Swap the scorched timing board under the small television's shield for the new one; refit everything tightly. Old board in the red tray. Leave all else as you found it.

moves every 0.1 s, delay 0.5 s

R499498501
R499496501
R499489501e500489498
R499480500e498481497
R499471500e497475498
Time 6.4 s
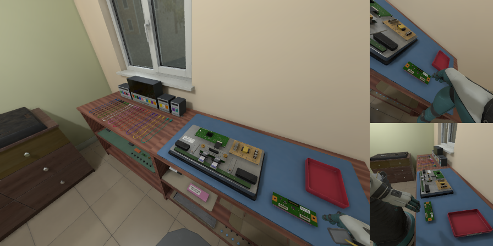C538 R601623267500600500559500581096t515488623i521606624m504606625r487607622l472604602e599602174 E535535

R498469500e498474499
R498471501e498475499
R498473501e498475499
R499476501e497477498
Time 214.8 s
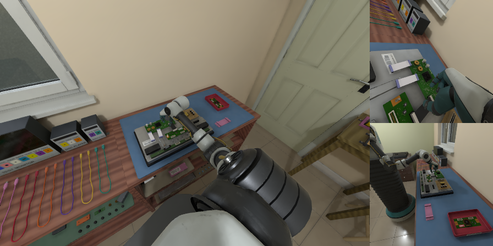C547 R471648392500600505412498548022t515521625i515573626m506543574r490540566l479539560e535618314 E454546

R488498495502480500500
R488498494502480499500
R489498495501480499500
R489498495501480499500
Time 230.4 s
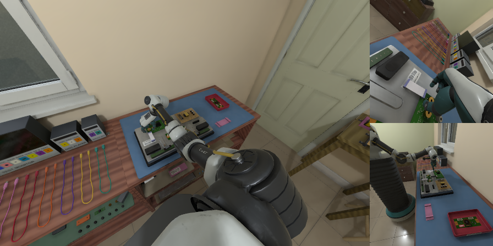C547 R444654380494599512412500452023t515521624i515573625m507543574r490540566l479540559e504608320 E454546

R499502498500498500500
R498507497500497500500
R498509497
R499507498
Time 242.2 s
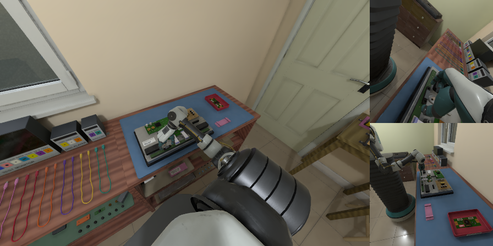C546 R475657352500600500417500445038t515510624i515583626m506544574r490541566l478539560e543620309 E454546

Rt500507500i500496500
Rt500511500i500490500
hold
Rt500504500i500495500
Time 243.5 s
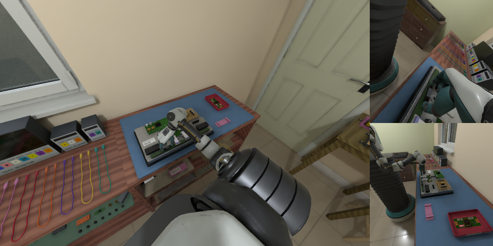C546 R475660352500600500419500442029t515517624i515578626m507544572r490541564l479539558e542621308 E454546

R519480525500505500500m500500497r500501497l500501498
R525491533500506500500
R524501532500506500500m500500497r500501498l500501498
R518506524500505500500
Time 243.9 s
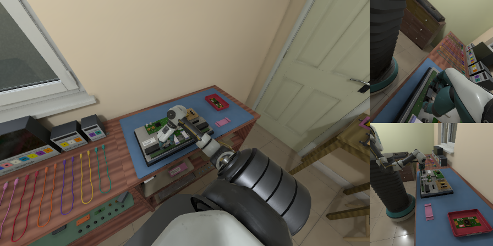C547 R475654352500600500419500442028t515517624i515577626m507544569r490540561l479539555e542620309 E454546

R509511511
R503514503m500501499r499501499l500501499
R500511499
hold
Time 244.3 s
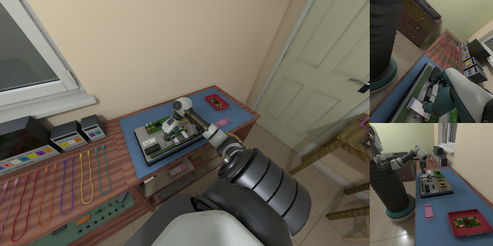C546 R482648363500600500415500447029t515517624i515577626m507544565r490541558l479540553e549613316 E454546

hold
hold
R500500499
R500502499500501500500
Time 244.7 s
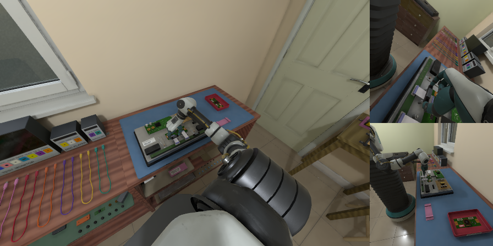C547 R486653367500600500413500450029t515517624i515577626m507544564r490542557l478541551e551611318 E454546

R500505498
R500505498
R500503499
hold
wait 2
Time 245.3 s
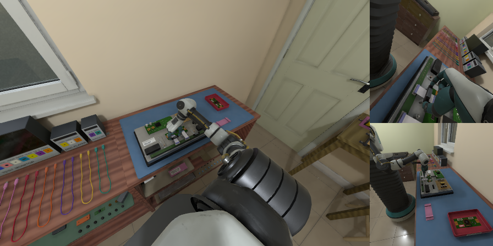C547 R486654367500600500413500450029t515517624i515577626m507545563r490542556l478541551e550611317 E454546

Rt501505499i501495499
Rt500499500i500499500
Rt500498500i500502500
Rt500496500i500504500
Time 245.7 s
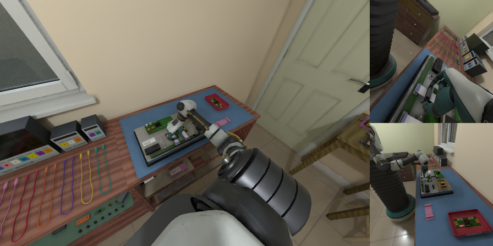C547 R486656367500600500413500451029t514517624i515577626m507545563r490542556l478541551e550612317 E454546

Ri500504500
Rm500500501r500500501l500500501
Ri500501500m500499505r500500503l500500503
Rm500500506r500499503l500499503
R499496499m500500506r500498507l501498505
R499490499i500499500m500500506l501499503
R499488499500499500500l500500503
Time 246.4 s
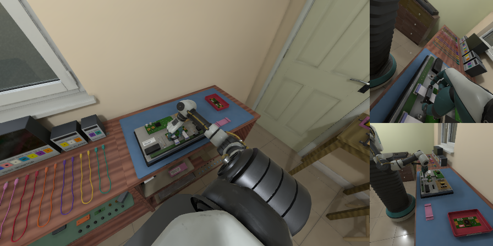C547 R486656367500600500413500451035t515513624i515582626m507545563r490542556l478541551e550612317 E454546

Rm500499503r500500502l500500502
Rr500500502
Rm500500501
Rl501500501
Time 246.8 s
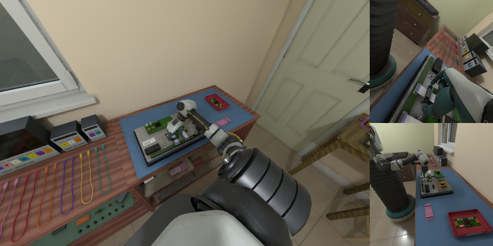C547 R486656367500600500413500451036t515512624i515582626m507544570r490540562l478540556e550612317 E454546

Rt500506500i500494500l501500502
R500498498t500512500i500488500
Rt500512500i500488500
Rt500509500i500494499
Rt500502500i500496499
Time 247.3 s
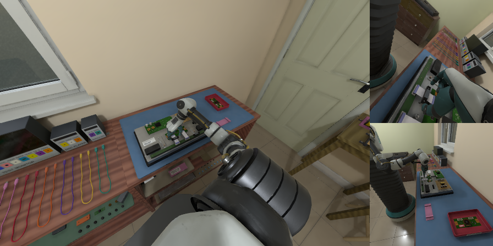C547 R486654367500600500413500450035t515512624i515581626m507543574r490540566l478539558e550611318 E454546

Rt500502500i500498500
Ri500496499l500500499
Rt500502500i500499500
R499499499t501506499i501495499m500500499r500500499
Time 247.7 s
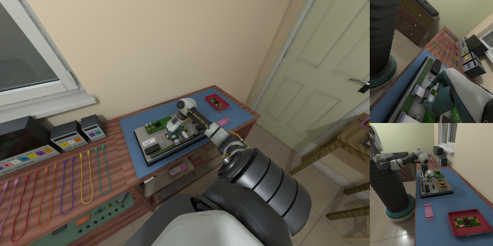C547 R486653367500600500413500450019t515523624i515570626m507544574r490540566l479539560e550611318 E454546

R500501499t501500500i499502501m499500500r500501500
R500504499t500506499i500496499m500500499r500500499
R500506499t499498501i499502501m500500501r500500501l500500501
R500507499
R500510499t500497501i500503501
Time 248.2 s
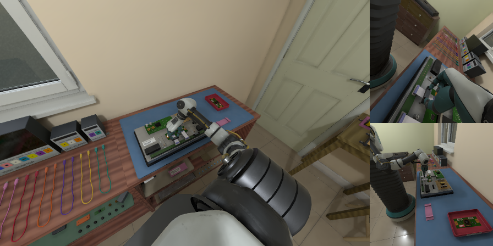C547 R486653367500600500413500450014t515526624i515566625m507544574r490540566l479540559e550611318 E454546

R500512499t500496501
Ri500505501
R500512499t499495501
Rt499494501i499505501
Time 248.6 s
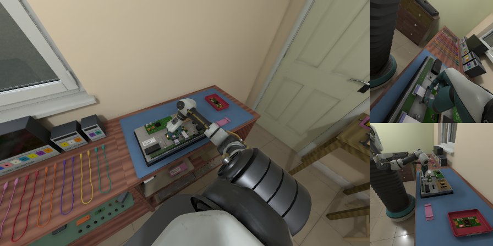C546 R486654367500600500413500450010t515529624i515565625m507544574r490540566l478539559e550611318 E454546

hold
Rt499494501
R501507499t499491501i499508500
R500500499t499490501i499509500
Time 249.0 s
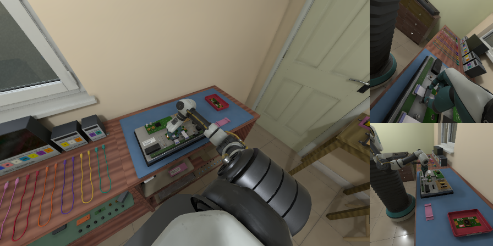C546 R486655368500600501414501450010t515529624i516565625m507544574r490540566l478539560e549612318 E454546

R500493499t499489502i499510501
R500485499t500489502
R500484498t500498500i500501500
R499489497t500504500i500496500
Rt500506499i500495499
R500498499i500496500
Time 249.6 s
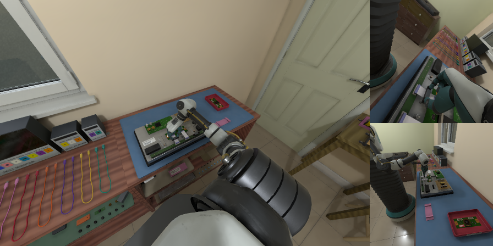C546 R486654368500600500413500450016t515525624i515569625m507544574r490540566l478539560e550612318 E454546

hold
R502498501t500494500i500506500
R511498503t500486500i500513500
R523497507
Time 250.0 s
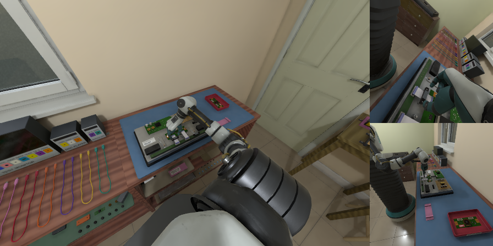C547 R486650367500600500413500450022t514521625i515572626m507544574r490540566l478539560e551610318 E454546

R538496511i500508500
R547495514
R552495516
R552496516
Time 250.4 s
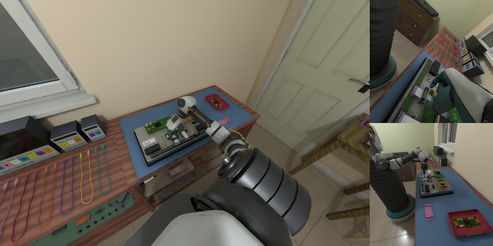C547 R487650367500600500413500450022t515521624i515573625m507544574r490540566l478539560e552610318 E454546

R548499515
R541503513
R527511508
R513517503
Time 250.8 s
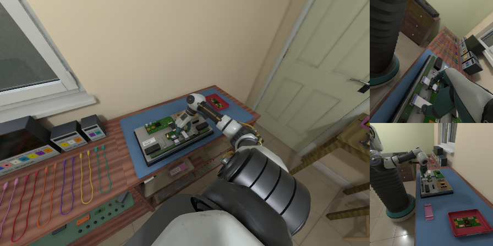C547 R501650372500600500413500450038t515510624i515583625m507544574r490540566l478539560e562601321 E454546

R502514499
hold
hold
hold
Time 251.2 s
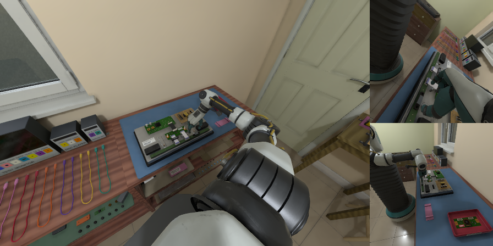C547 R519650378500600500413500450038t515510624i515583625m507544574r490540566l478539560e572590322 E454546

R500504498501501500500
R501510498501502500500
R501512498500502500500
R500509499
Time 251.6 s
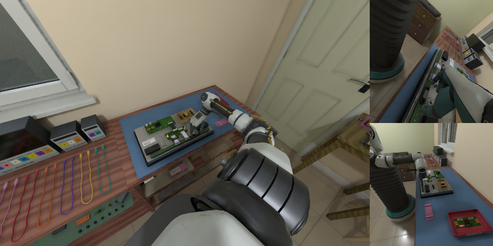C547 R521655378500600499414500450038t515510624i515583625m507544574r490540566l478539560e571592322 E454546

hold
R499501499
hold
hold
Rt500507500i500494500
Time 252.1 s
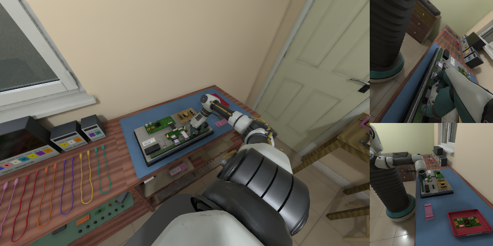C547 R521658378500600500413500451038t515510624i515583625m507544574r490540566l478539560e570594321 E454546

Rt500503500i500498500
Rt501507500i501494500m500500498r500500498l501500498
Rt501510499i501491499m500500497r500500497
Rm500500497l501500497
Rt500509499i500492499m500500497r500500497
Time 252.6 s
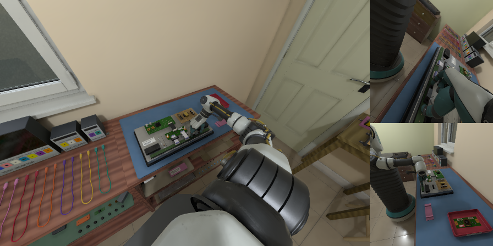C547 R521660378500600500413500452038t515510624i515583625m507544574r490540566l478539560e569595321 E454546

R500497499t500509499i500492499m500500497r500500497l501500497
R500487499m500500497r500500497
R498477499m500500497r500500497l500500498
R491470498m500500497r500500497l500500498
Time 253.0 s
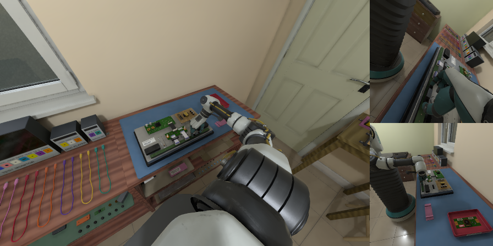C547 R521660378500600500413500452029t515516624i515577625m507544572r490540564l479540558e569595321 E454546

R481471496
R466480495500499500500m500500497r500501497l500501498
R456491494
R457501494500499500500
R467506496500499500500m500501498r500501499l500501499
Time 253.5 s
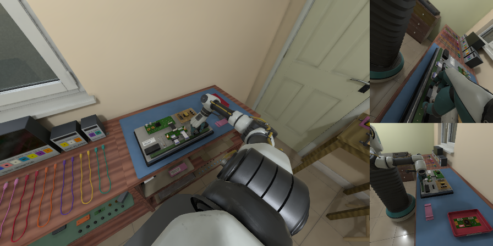C547 R521656378500600500413500452029t515517624i515577625m507544568r490540561l479540555e571592321 E454546

R482511497
R493514498
R500511498r499501499l500501499
hold
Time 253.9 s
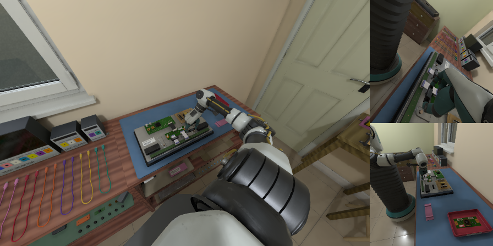C547 R510648377500600500413500451029t515517624i515577625m507544565r490540558l479540553e567594323 E454546

hold
hold
R500500500
R500502500500499500500
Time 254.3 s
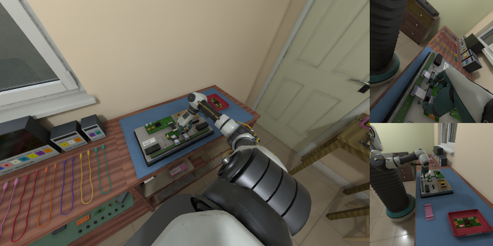C547 R502653376500600500413500450029t515517624i515577625m507545563r490541557l478541552e559602322 E454546

R500504499
R500504499
hold
hold
hold
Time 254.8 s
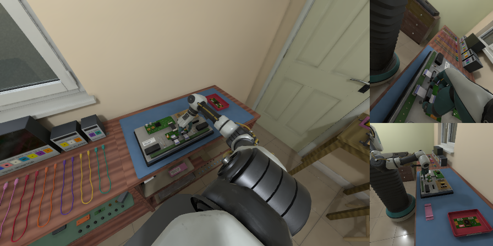C547 R502654376500600500413500450029t515517624i515577625m507545563r490542556l478542551e558603321 E454546

Rt500506499i501493499r500501500
Rt500502500i500498500
Rt500499500i500501500r500499500
Rt500497500i500503500r500499500
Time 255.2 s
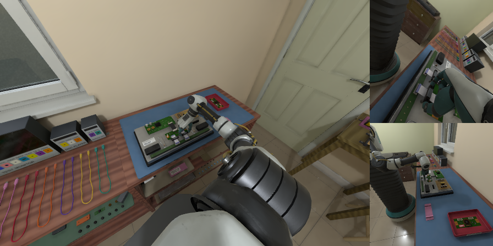C547 R502656376500600500414499449029t515517624i515577625m507545563r490542556l478542551e557604321 E454546

Rt500497500i500503500
hold
Rt500498500m500499503r500499502l500499502
Rm500499507r500499506l500499503
Rm500498507r500499505l500499504
R499494498m500500506l501498505
R499489498500501500500m500500505r500500502l501498504
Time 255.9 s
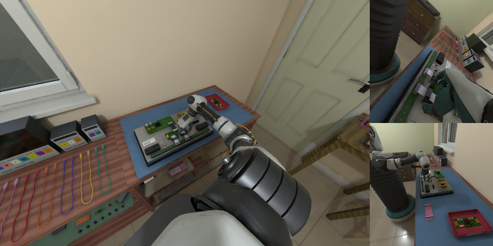C547 R502656376500600500414500449034t515514624i515581625m507545563r490541556l478542551e557604321 E454546

Rr500500502l501499502
R500494499r500500502l500500502
Rr500500502
Rr500500502
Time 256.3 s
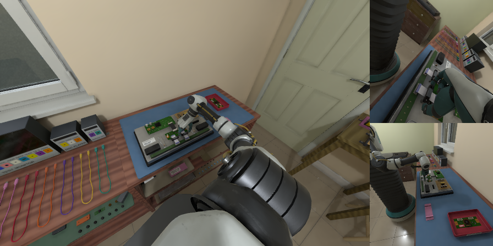C547 R502656376500600500414500449034t515513624i515581625m507543570r490540561l478541554e557604321 E454546

Rr500500502l501500501
Rt500512500i500488500m500500501r500500502
hold
Rt500511500i500488500
Rt501502500i501497500
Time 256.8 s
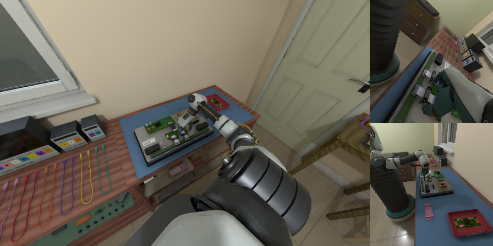C547 R502654376500600500413499450035t515513624i514581625m507543574r490540564l478540559e559603322 E454546

Rt501507499i502492499m500500498r500500498l500500499
Rt500499500i500498500m499500500r500501500l500499500
Rt500506499i500492499m500500499r500500499l500500499
Rt499498500i499502500m500500501r500500501l500500501
R499500499t500500501
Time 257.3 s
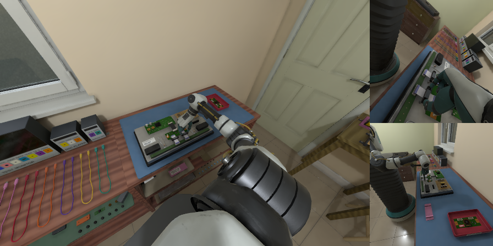C547 R502654376500600500413500450018t515523624i515570625m507543574r490540566l479540559e559603322 E454546

R500504499t500499501
R500508499
R500511499
R500512499i500501501
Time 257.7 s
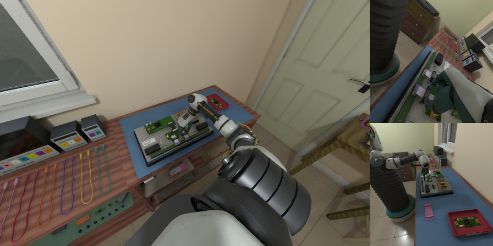C547 R502654376500600500413499450013t515526624i515565625m506543574r490540565l479539559e558603322 E454546

R500512499
R500512499499500500500
hold
Rt499499500
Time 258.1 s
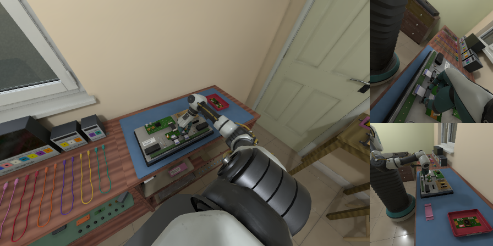C546 R502655376500600500413500450014t515526625i515567625m507543574r490540566l479539560e558603322 E454546

R500511499t499497500i499503500
R500504499
R500496499t499496501i499504501
R500489499
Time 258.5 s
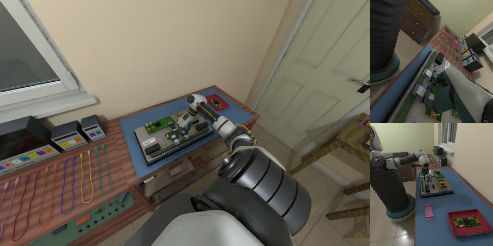C546 R501655378500600501413500450013t515527624i515567625m507543574r490540566l479539560e557604323 E454546

R499484498
R499486497t501500500i500500499
R499492497i500499499
Rt500501500
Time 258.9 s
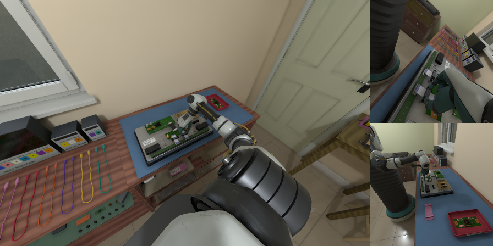C546 R502655378500600500413500450013t515527624i515567625m507543574r490540566l479539560e557604323 E454546

hold
hold
Rt500499500i500501501m500500501
Rt500492501i501510502m499501511
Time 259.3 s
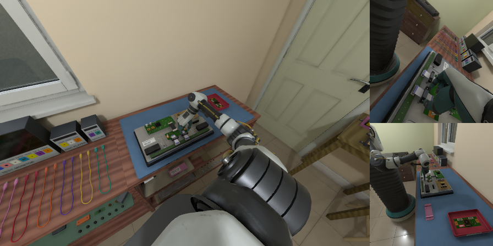C547 R502651376500600500413500450019t515523625i515571626m507543574r490540566l479539560e559601322 E454546

Rt500479502i504523502m498511532
Rt500469499i504528499m498539546
Rt500472497i507525497m498559539
Ri506515497m502547519
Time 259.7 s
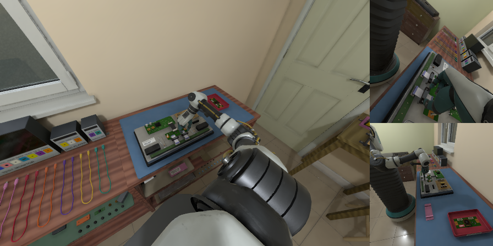C547 R502651376500600500413500450017t515524625i515570625m507543574r490540566l479539560e560601322 E454546

Rm502528503
Rm502512499
hold
R494498501500504500500t500511501i500488501m500488500
